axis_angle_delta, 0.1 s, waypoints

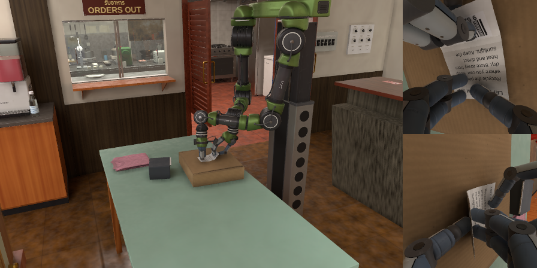R 353 -6 99, 71 -6 -70, 70 -6 71, 0, tips 0 -5 145, 12 8 146, -12 8 146. L 427 -16 91, -17 -39 -90, 35 84 -43, 3, tips 0 9 144, 12 -11 147, -12 -11 147. Base. Camera 1014 1478 805, -34 -88 -34, -93 37 -2

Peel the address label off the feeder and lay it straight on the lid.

right position: 0.1 -0.1 0.1; rotation: -0.97 0.24 0.11 0.4; thumb: 0.0 0.7 -0.3; index: 0.0 -0.9 -0.4; middle: 0.0 -0.8 -0.4
left position: 0.0 0.0 0.1; rotation: 0.88 -0.48 -0.05 0.4; gripper: 0.9; thumb: 0.0 0.6 0.3; index: 0.0 0.0 0.0; middle: 0.0 0.0 0.0
base: 0.0 0.0 0.0
